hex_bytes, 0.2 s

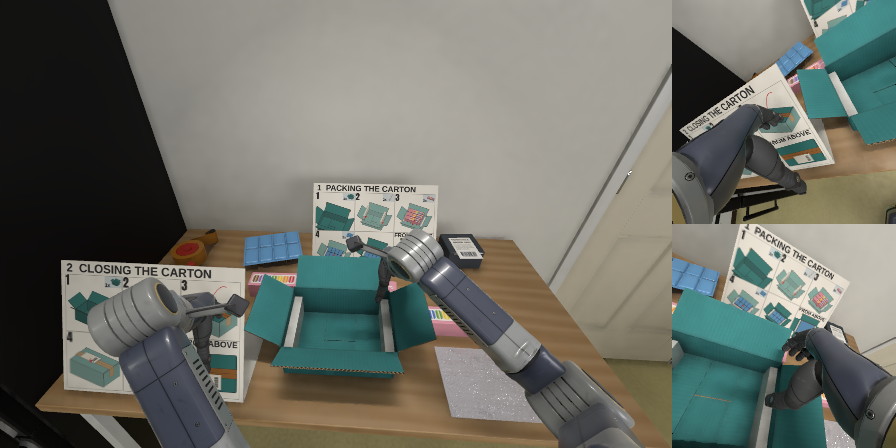R 109 493 495, -16 98 10, 25 -5 97, 76, tips 15 2 125, 21 93 125, 4 92 125, -12 90 122, -28 94 107. L -235 474 330, 0 100 0, 20 0 -98, 96, tips 15 12 123, 21 -106 124, 4 -106 125, -13 -107 122, -28 -104 102. Base. Head -11 33. Camera 684, 0 55 84, 100 0 0

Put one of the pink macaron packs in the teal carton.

5F68A97A782B785796302800800800800800800800800800800800800800800800800800800800800800000800800800800800800800800800800800800800800800800800800800800
